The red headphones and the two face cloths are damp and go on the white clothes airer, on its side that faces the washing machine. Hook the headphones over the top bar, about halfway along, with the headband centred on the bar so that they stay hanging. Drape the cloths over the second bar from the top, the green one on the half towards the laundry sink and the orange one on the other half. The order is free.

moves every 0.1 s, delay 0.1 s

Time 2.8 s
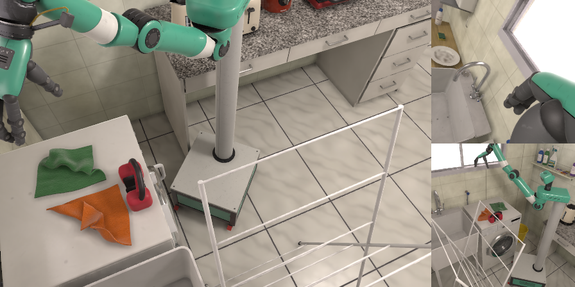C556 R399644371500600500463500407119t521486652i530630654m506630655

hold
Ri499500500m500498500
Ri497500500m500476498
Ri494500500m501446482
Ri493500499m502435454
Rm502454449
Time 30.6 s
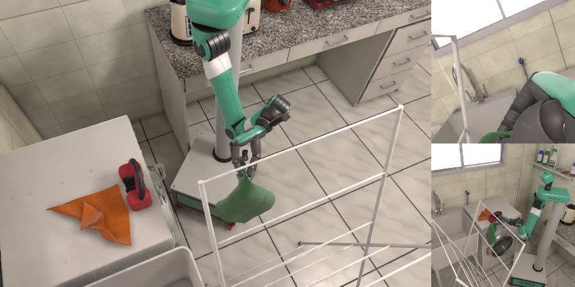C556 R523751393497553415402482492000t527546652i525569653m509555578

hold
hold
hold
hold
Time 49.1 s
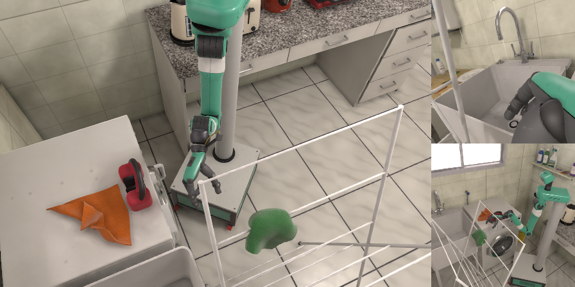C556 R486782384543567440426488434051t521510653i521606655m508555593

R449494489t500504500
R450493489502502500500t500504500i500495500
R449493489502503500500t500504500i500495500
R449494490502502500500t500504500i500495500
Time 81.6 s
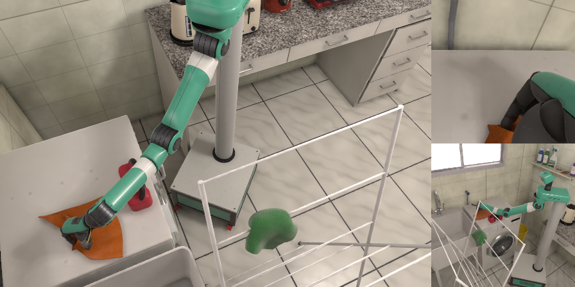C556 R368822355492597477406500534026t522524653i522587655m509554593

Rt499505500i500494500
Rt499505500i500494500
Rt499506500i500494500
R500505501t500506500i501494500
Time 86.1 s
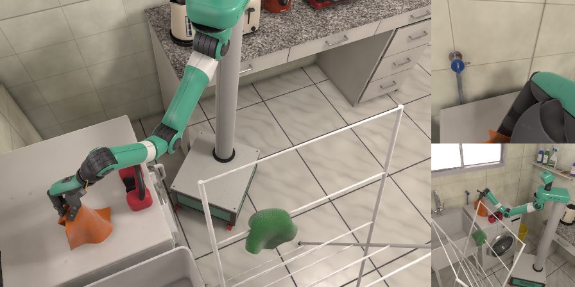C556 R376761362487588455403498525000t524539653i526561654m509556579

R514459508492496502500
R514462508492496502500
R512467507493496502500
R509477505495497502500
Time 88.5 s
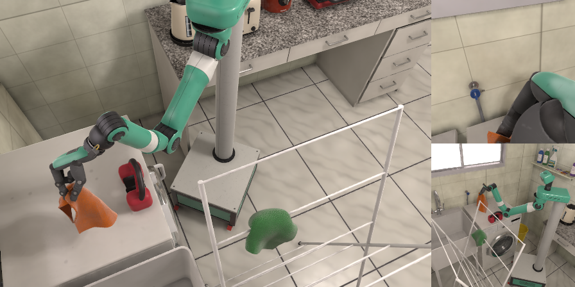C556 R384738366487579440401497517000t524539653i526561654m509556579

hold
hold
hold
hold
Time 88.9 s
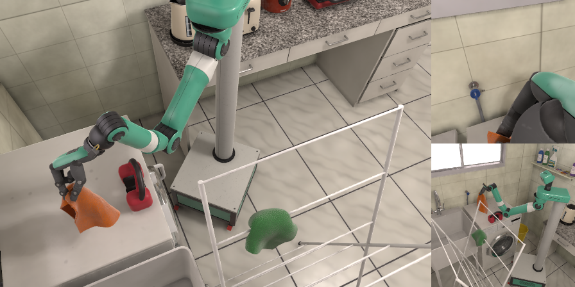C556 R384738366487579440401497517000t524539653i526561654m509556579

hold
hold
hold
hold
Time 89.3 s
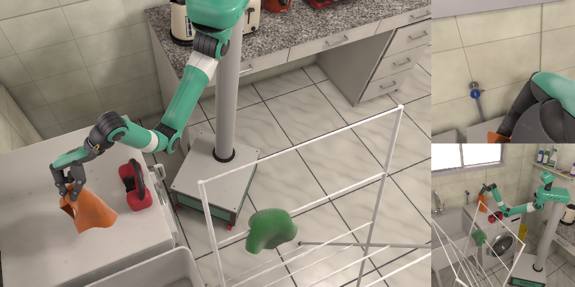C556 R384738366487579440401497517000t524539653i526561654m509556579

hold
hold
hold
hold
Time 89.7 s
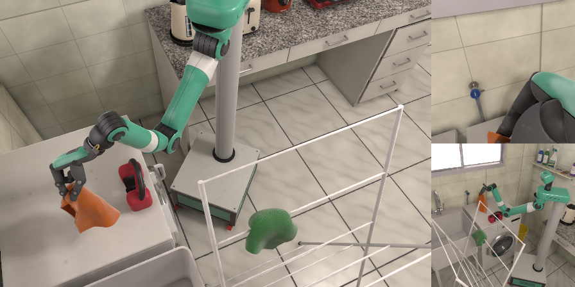C556 R384738366487579440401497517000t524539653i526561654m509556579

hold
hold
hold
hold
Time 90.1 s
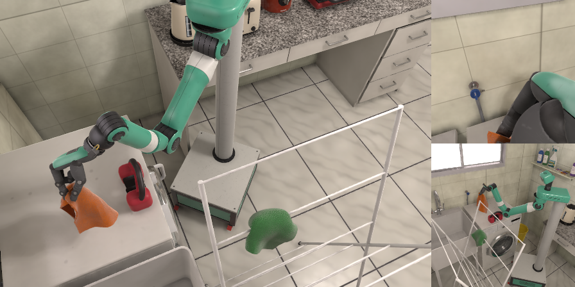C556 R384738366487579440401497517000t524539653i526561654m509556579

hold
hold
hold
hold
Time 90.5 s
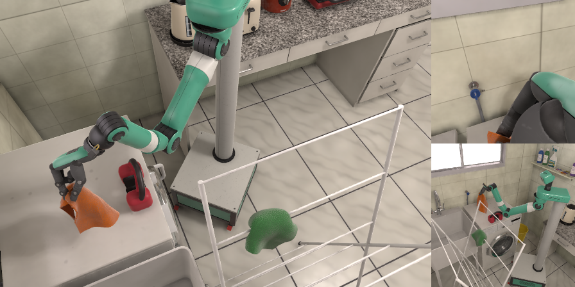C556 R384738366487579440401497517000t524539653i526561654m509556579

hold
hold
hold
hold
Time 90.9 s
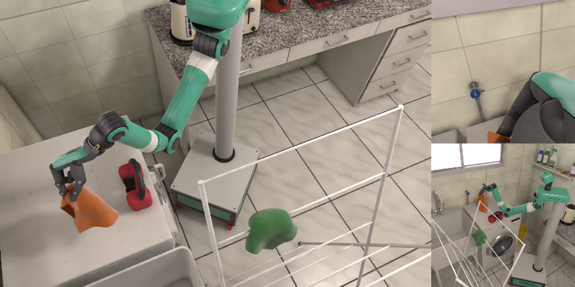C556 R384738366487579440401497517000t524539653i526561654m509556579

hold
hold
hold
hold
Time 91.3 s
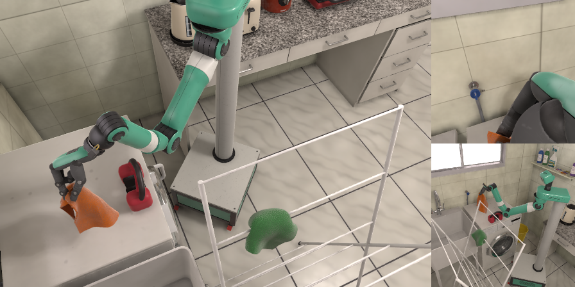C556 R384738366487579440401497517000t524539653i526561654m509556579

hold
hold
hold
hold
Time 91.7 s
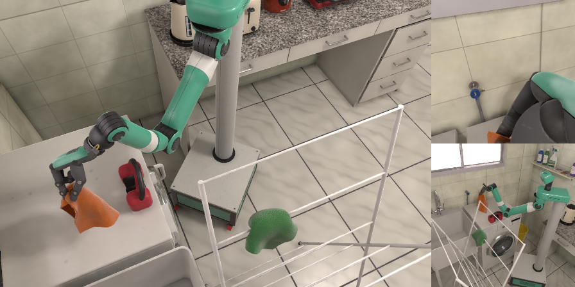C556 R384738366487579440401497517000t524539653i526561654m509556579

hold
hold
hold
hold
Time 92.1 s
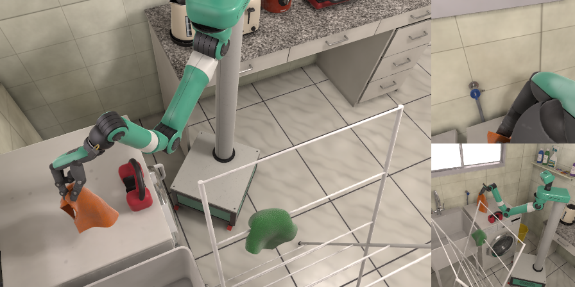C556 R384738366487579440401497517000t524539653i526561654m509556579

hold
hold
hold
hold
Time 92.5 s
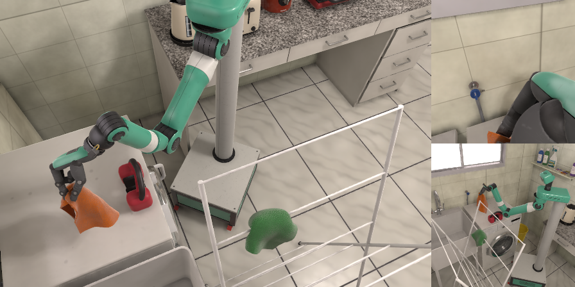C556 R384738366487579440401497517000t524539653i526561654m509556579

hold
hold
hold
hold
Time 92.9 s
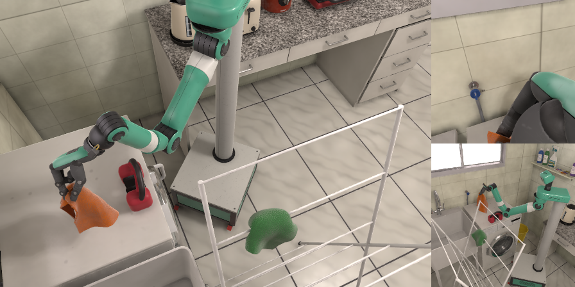C556 R384738366487579440401497517000t524539653i526561654m509556579

hold
hold
hold
hold
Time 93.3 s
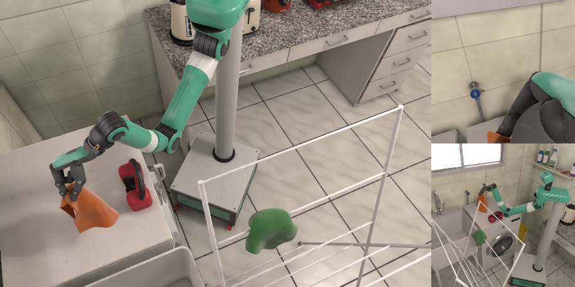C556 R384738366487579440401497517000t524539653i526561654m509556579

hold
hold
hold
hold
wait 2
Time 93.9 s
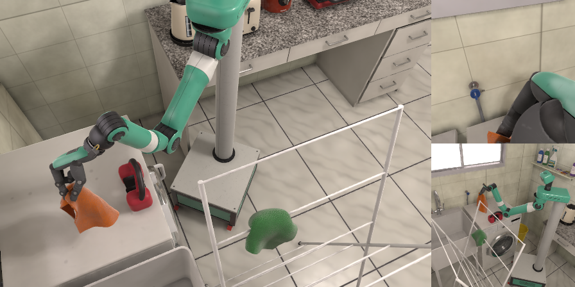C556 R384738366487579440401497517000t524539653i526561654m509556579

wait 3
R505498498500499500500
R512495495499499501500
R524490492498498502500
R534488490498496502500
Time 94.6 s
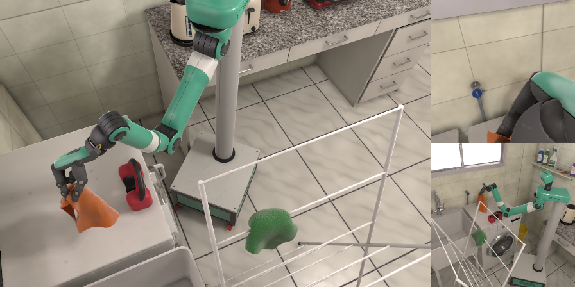C556 R388736364487578439401496516000t524539653i526561654m509556579

R543486489498495503500
R548486490497495503500
R552488493497495503500
R552491496497495502500
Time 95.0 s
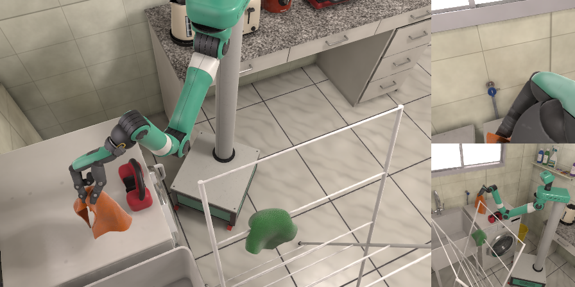C556 R408730360488575435401492509000t525539653i526561654m509556579

R553494499498495502500
R553497503498495502500
R553499507498495502500
R552502511498495502500
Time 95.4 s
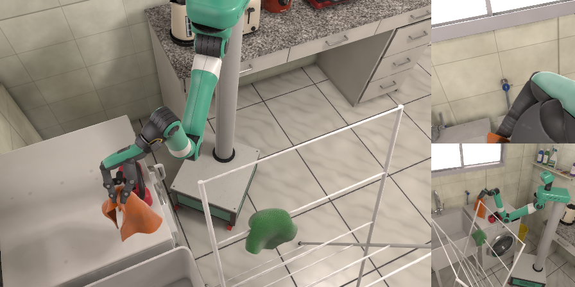C556 R431728360490572431401488502000t525539653i526561654m509556579

R551505514498496502500
R551508516499496502500
R550509519499495501500
R548510520499495501500
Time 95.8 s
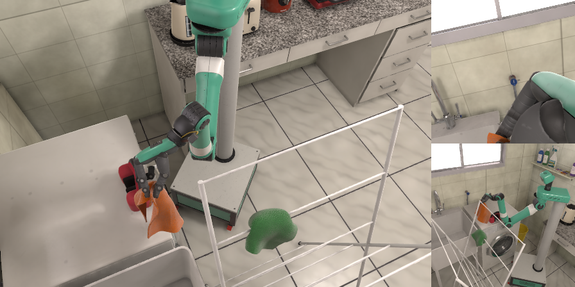C556 R454730366492569428401485496000t525539653i526561654m509556579

R548510521499496501500
R549510521499495501500
R548510521499495500500
R548510522499495500500
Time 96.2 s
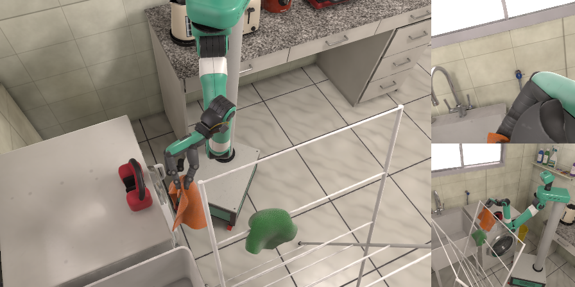C556 R476734375496567426402483490000t525539653i526561654m509556579

R548509522499495501500
R548508522499494500500
R548508521500494500500
R548508522500494500500
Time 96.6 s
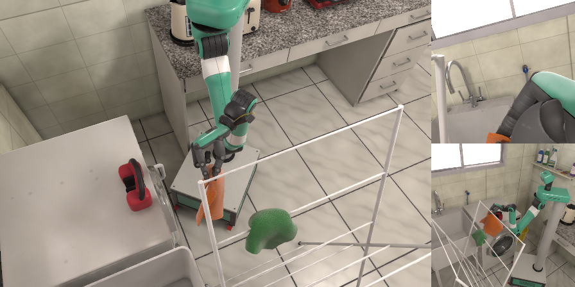C556 R497737385501565424403482483000t525539653i526561654m509556579

R548508522499493499500
R548507522499493499500
R548506522499492499500
R548506522500492499500
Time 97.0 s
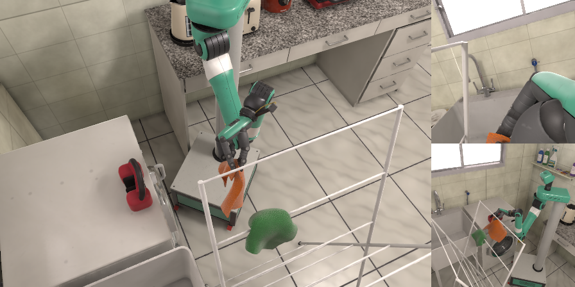C556 R519740394509563423405482474000t525538653i526561654m509556579

R548506522500492499500t500534487
R549506521499491499500
R549506519499491499500
R549507518499490499500
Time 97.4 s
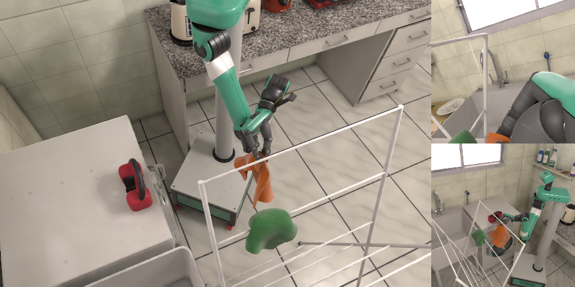C556 R541743404519562424409482463000t525538653i526561654m509556579

R550506517498490499500
R550506516498489498500
R550506515498489498500
R550506514498489498500
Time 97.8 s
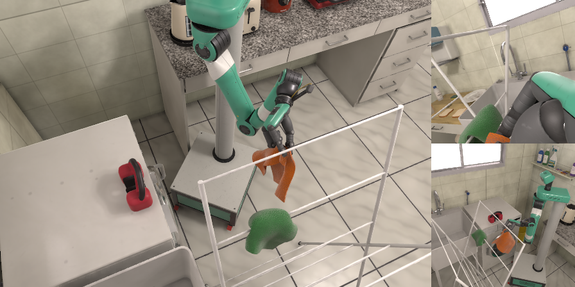C556 R563745411531559425415482451000t526538653i526560654m509556579

R551506514498488498500
R550505513498488498500
R546505511498489498500
R539504508498490498500
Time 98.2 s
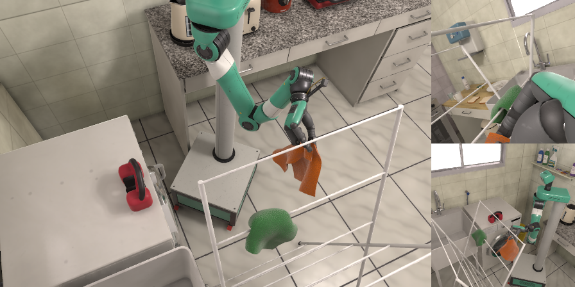C556 R586748417544556429424482438000t526538653i526560654m509556579

R528503505499492498500
R517502503499495498500
R508500501
R502500501
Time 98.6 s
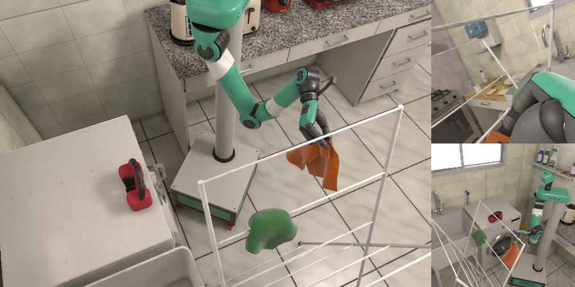C556 R597749419552553433429482432000t526538653i526560654m509556579

R500500500
R499500500500499500500
hold
hold
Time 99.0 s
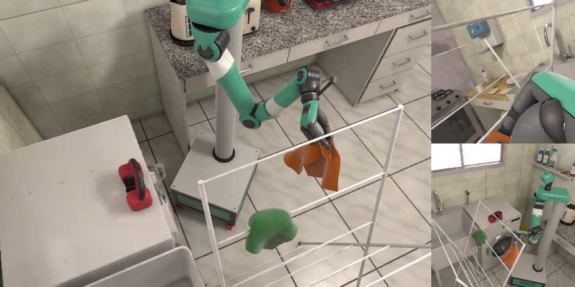C556 R597749419552553433430482431000t526538653i526560654m509556579

hold
hold
hold
hold
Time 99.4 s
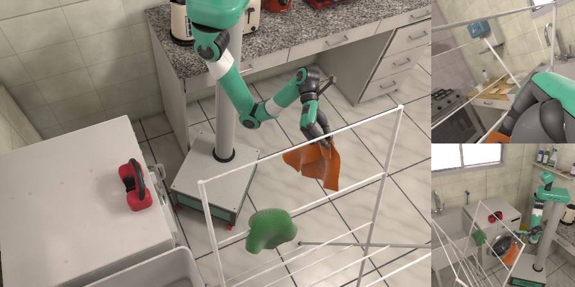C556 R597749419552553433430482431000t526538653i526560654m509556579

hold
hold
hold
hold
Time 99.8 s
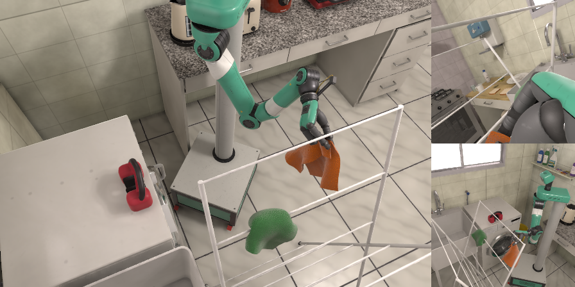C556 R597749419552553433430482431000t526538653i526560654m509556579

hold
hold
hold
hold
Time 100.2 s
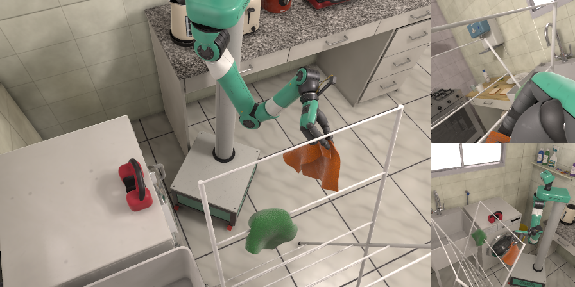C556 R597749419552553433430482431000t526538653i526560654m509556579

hold
hold
hold
hold
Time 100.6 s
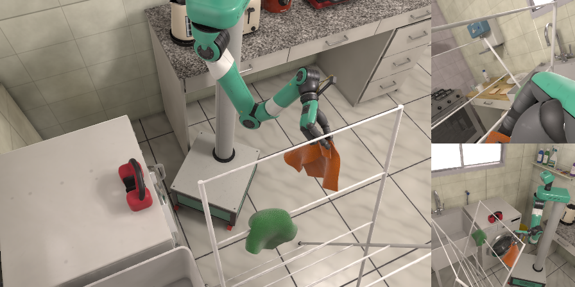C556 R597749419552553433430482431000t526538653i526560654m509556579

hold
hold
hold
hold
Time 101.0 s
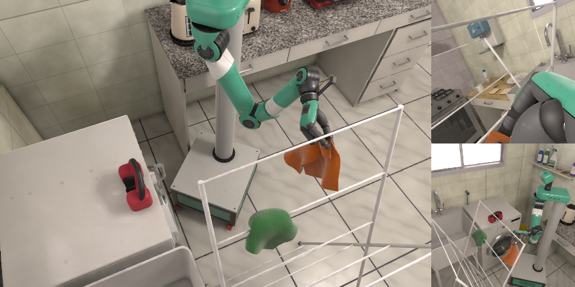C556 R597749419552553433430482431000t526538653i526560654m509556579

hold
hold
hold
hold
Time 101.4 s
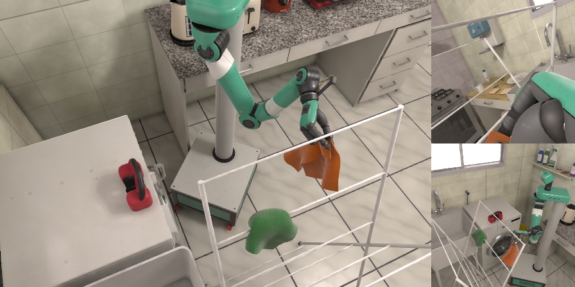C556 R597749419552553433430482431000t526538653i526560654m509556579

hold
hold
hold
hold
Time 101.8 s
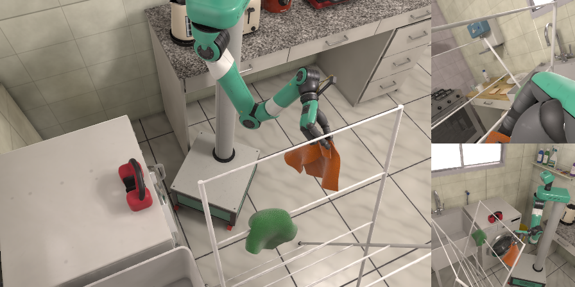C556 R597749419552553433430482431000t526538653i526560654m509556579

hold
hold
hold
hold
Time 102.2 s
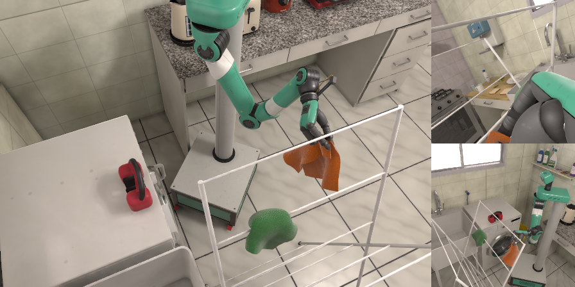C556 R597749419552553433430482431000t526538653i526560654m509556579

hold
hold
hold
hold
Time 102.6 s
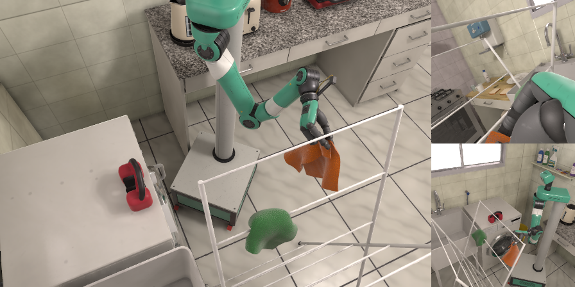C556 R597749419552553433430482431000t526538653i526560654m509556579

hold
hold
hold
hold
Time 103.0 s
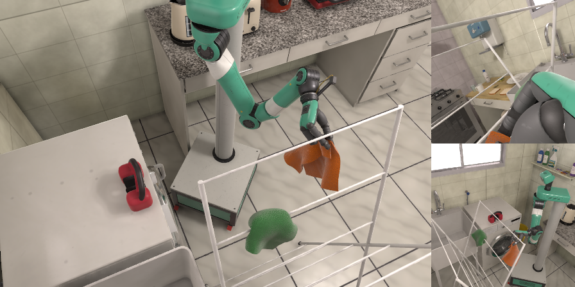C556 R597749419552553433430482431000t526538653i526560654m509556579

hold
hold
hold
hold
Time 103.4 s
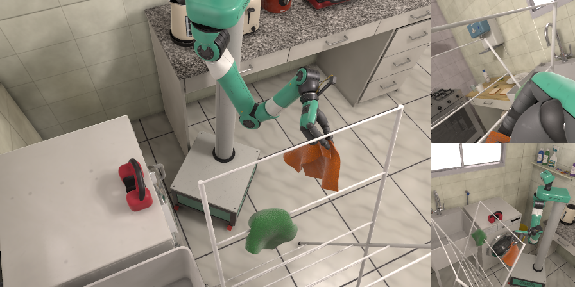C556 R597749419552553433430482431000t526538653i526560654m509556579

hold
hold
hold
hold
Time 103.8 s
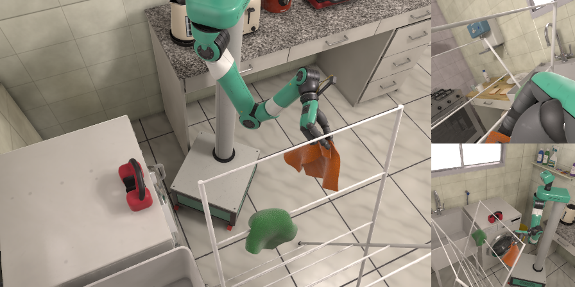C556 R597749419552553433430482431000t526538653i526560654m509556579

hold
hold
hold
hold
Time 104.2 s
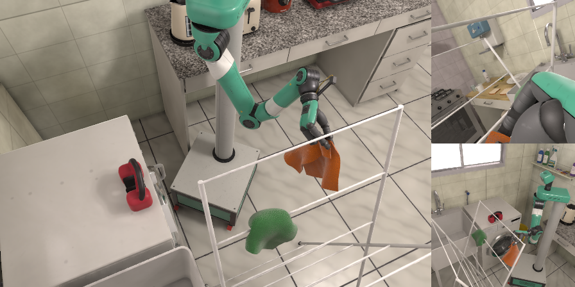C556 R597749419552553433430482431000t526538653i526560654m509556579

hold
R503499495
R505499489499500500500
R509498479497500501500
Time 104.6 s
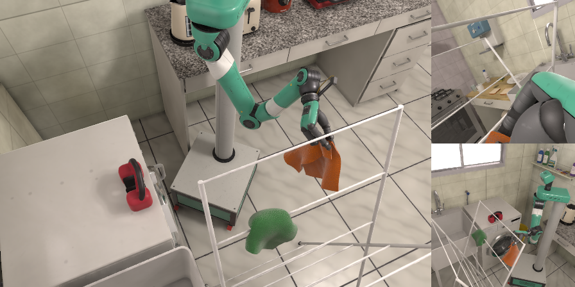C556 R598749417552553433430482431000t526538653i526560654m509556579

R513497470496500501500
R517496463496500501500
R519495458495500501500
R520494455495500501500
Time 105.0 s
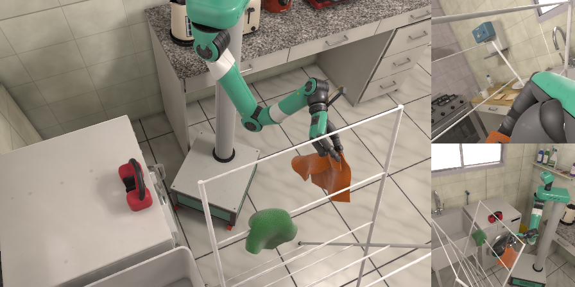C556 R605747401551550430430476433000t526538653i526560654m509556579

R521493455495500501500
R520492455495500500500
R520491456495500500500
R519491458496500500500
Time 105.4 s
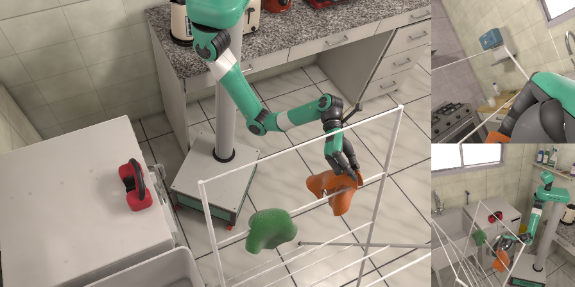C556 R614744381550546426430471435000t526538653i526560654m509556579

R518491460496499501500
R517490460
R517489460497499500500
R518487460497499500500
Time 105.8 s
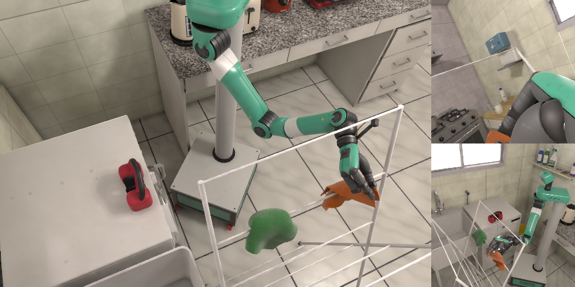C556 R622740363550543425431467435000t526538653i526560654m509556579

R517487461497499500500
R516487464498499500500
R513489469498499500500
R509491478
